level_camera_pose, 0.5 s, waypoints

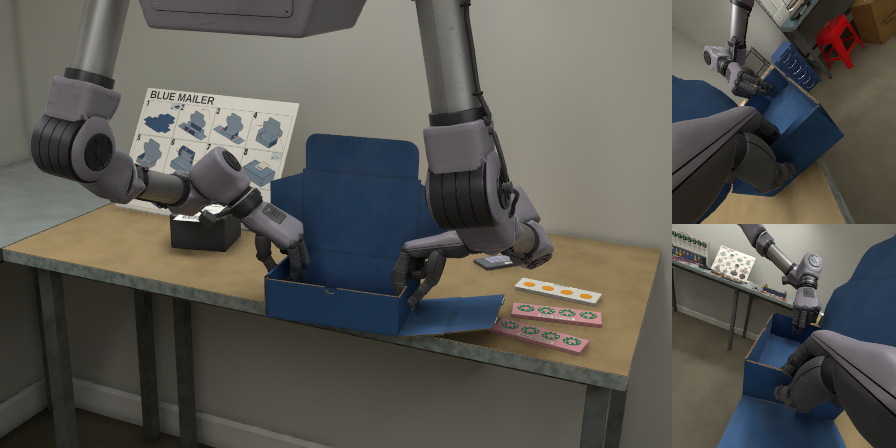R 126 567 1299, -33 92 -19, -86 -21 46, 0, tips 14 40 124, 21 52 125, 5 53 125, -12 42 56, -28 39 51. L -85 574 1400, 11 98 17, -94 5 34, 3, tips 15 -38 123, 21 -56 123, 5 -56 123, -12 -44 57, -28 -40 51. Base. Camera 1415, 0 32 95, 100 -1 0
R531642575467592481414479546000t500500500i500500500m500500500r500500500l500500500 L479643600511598517406505534003t500500500i500500500m500500500r500500500l500500500 B500500500

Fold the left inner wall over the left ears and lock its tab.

R531643574466592478414479547000t504524490i499487494m500490494r500500501l500499501 L478643600529595510410524536000t505467482i499513494m500514493r500501500
